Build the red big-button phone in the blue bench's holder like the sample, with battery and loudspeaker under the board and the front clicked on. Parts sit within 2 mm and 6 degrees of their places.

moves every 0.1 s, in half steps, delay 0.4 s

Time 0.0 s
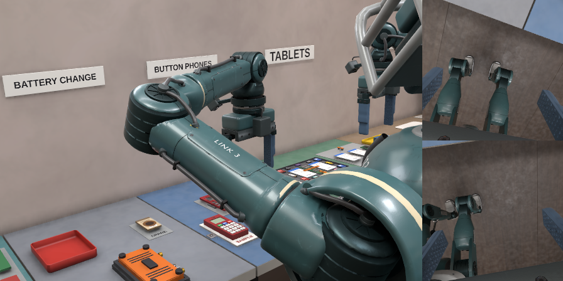C515 R593568510500600499573500569110e664532492 L515578469500600500573500569110e477532404

hold
R500496500 L500496500
R500484500e500484500 L500484500e500484500
R500468500e500468500 L500468500e500468500
R500456500e500458500 L500456500e500458500
R500450500e498452499 L500450500e503454500
R500452500e498454499 L500450500e501454498
R500458500e500458500 L500458500e500458500
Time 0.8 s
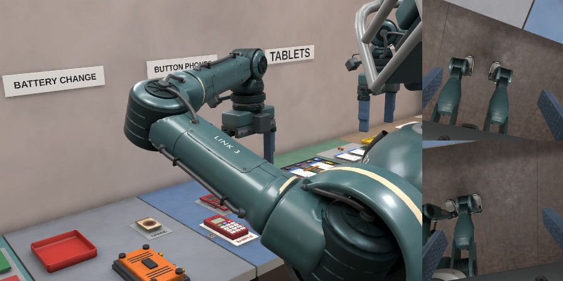C515 R593564511500600499573500569110e664528491 L515574469500600500573500569110e477529404

R500460500e500458500 L500460500e500460500
R500462500e500460500 L500462500e500460500
R500462500e500462500 L500462500e500462500
R500462500e500462500 L500462500e500462500
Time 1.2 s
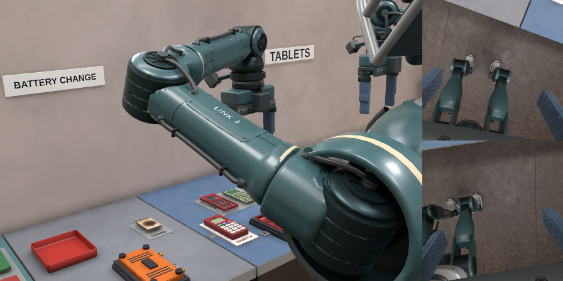C515 R593553510500600500573500569110e663518491 L515563469500600500573500568110e478519404

R500462500e500462500 L500462500e500462500
R500468500e502466501 L500468500e497464500
R500482500e503476503 L500482500e497474500
hold
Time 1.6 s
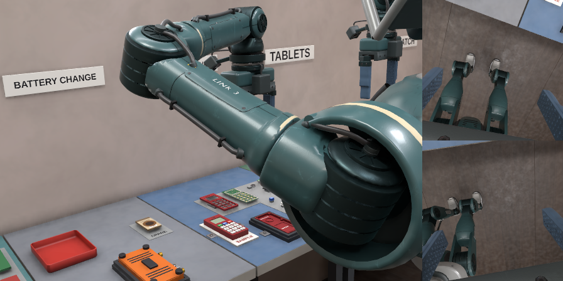C515 R593545511500600499573500569110e663509491 L515555469500600500573500569110e478510404

hold
hold
hold
hold
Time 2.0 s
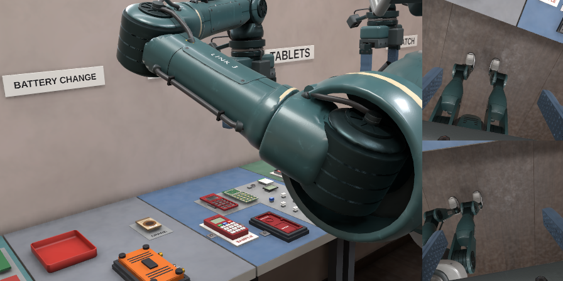C515 R593540510500600499573500569110e664504492 L515550469500600500573500568110e477505404

B501499501
B503496504
B505491508
B508485512
B511481516
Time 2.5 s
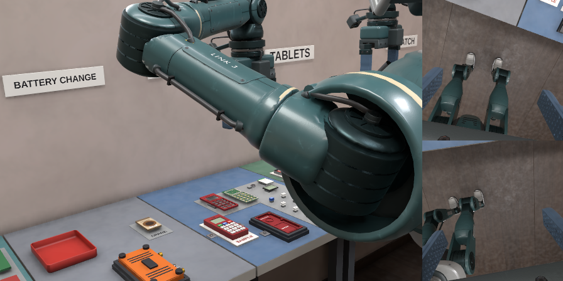C515 R593540511500600499573500569110e664504492 L515550469500600500573500569110e477505404

B514477520
B516473523
B518470525
B520468528
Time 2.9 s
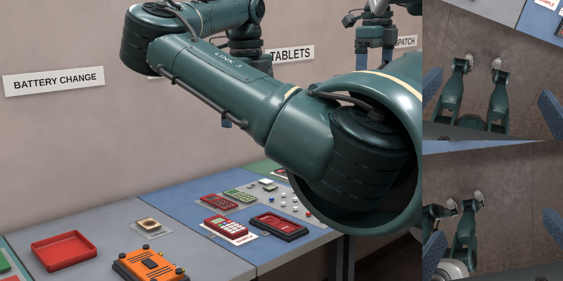C515 R591540517500600500570500571110e662504501 L515550473500600500570500571110e479505407

B521466530
B521465531
B522464531
B522464531
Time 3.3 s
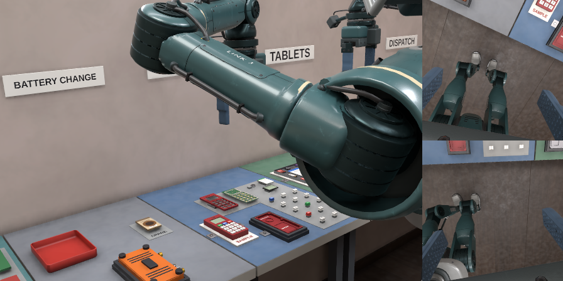C515 R585540532500600499564500576110e657504521 L512550482500600500565500576110e482505413

B522465530
B521466529
B519468528
B518471526
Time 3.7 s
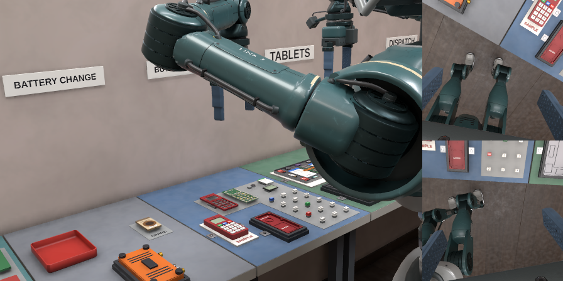C515 R576540549500600499557500582110e649504545 L508550493500600500557500582110e485505421

B516474523
B513477519
B511481516
B508486512
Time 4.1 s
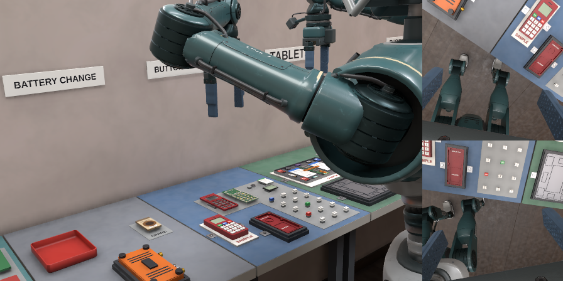C515 R566540564500600499550501587110e639504567 L504550502500600500550500587110e486505429

B505491508
B503496504
hold
hold
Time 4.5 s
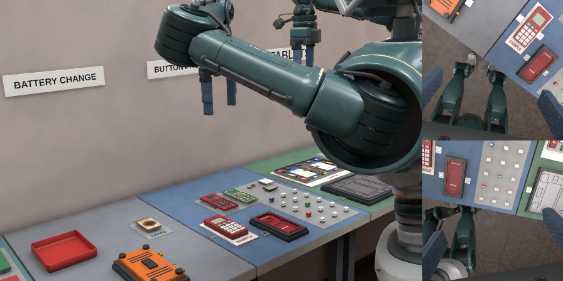C515 R560540573500600499545501589110e633504579 L501550508500600500545500589110e487505433

hold
hold
hold
hold
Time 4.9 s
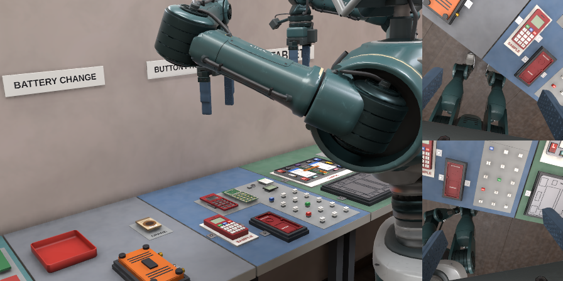C515 R559540574500600499544500590110e632504580 L500550508500600500545500589110e487505434

hold
R500500503499502502500
R500502510497508503500
R499506517496514505500
R498508524495520506500e510512500
R498512534492526506500e513514500
